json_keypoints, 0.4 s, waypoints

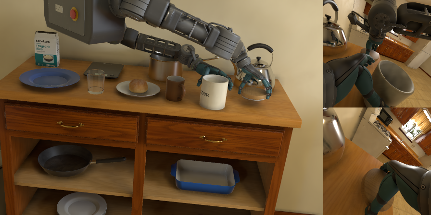R 645 -348 963, -8 -9 -99, 55 -83 3, 96, tips 16 -14 121, 21 111 120, 4 109 124, -13 107 122. L 505 -238 991, -49 -70 -52, -82 58 -1, 96, tips 15 27 114, 21 -120 115, 4 -121 116, -13 -121 113. Base. Camera -844 -1309 1595, 64 66 -39, 74 -67 8
{"right": {"points": [654.3, -337.6, 1081.9, 612.5, -300.0, 961.1, 676.6, -396.6, 964.5], "thumb": [15.9, -14.1, 120.8], "index": [21.2, 111.4, 119.7], "middle": [4.2, 108.8, 124.3], "ring": [-12.7, 107.1, 121.5]}, "left": {"points": [563.9, -154.1, 1053.5, 457.7, -205.0, 991.0, 552.6, -271.7, 991.8], "thumb": [15.1, 26.7, 114.4], "index": [20.9, -120.4, 115.2], "middle": [3.9, -120.8, 116.0], "ring": [-12.5, -121.4, 112.5]}, "base": [0.0, 0.0, 0.000]}

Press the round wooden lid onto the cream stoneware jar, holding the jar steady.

{"right": {"points": [647.2, -333.7, 1173.5, 602.6, -300.8, 1052.7, 673.4, -390.4, 1056.2], "thumb": [13.6, -10.7, 121.2], "index": [20.9, 109.9, 120.5], "middle": [4.5, 101.6, 125.3], "ring": [-12.0, 104.5, 122.3]}, "left": {"points": [530.5, -172.6, 1040.2, 424.3, -223.5, 977.8, 519.1, -290.2, 978.5], "thumb": [15.2, 21.7, 117.3], "index": [20.8, -111.8, 121.1], "middle": [3.9, -112.4, 122.6], "ring": [-12.5, -111.2, 119.4]}, "base": [-0.1, -0.1, 0.000]}
